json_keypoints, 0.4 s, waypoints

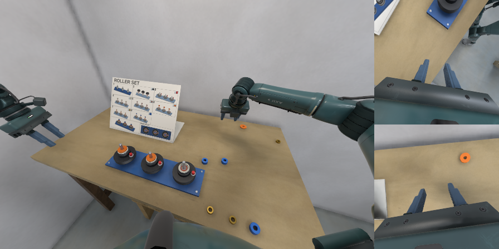R 595 -305 127, 40 -11 -91, -29 -96 -1, 55. L 539 439 146, -3 -34 -94, -100 9 0, 38. Base. Camera 114 -14 490, 78 -12 -61, -16 -99 0
{"right": {"points": [547.0, -291.2, 236.6, 605.9, -268.7, 127.8, 584.0, -340.5, 127.0]}, "left": {"points": [543.0, 479.1, 259.1, 510.8, 441.3, 146.1, 568.2, 436.1, 146.2]}, "base": [0.0, 0.0, 0.000]}

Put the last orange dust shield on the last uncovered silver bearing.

{"right": {"points": [597.9, -426.1, 173.0, 657.5, -403.8, 64.5, 635.6, -475.6, 63.7]}, "left": {"points": [543.2, 479.2, 259.0, 511.0, 441.4, 146.0, 568.3, 436.2, 146.1]}, "base": [0.0, 0.1, 0.000]}
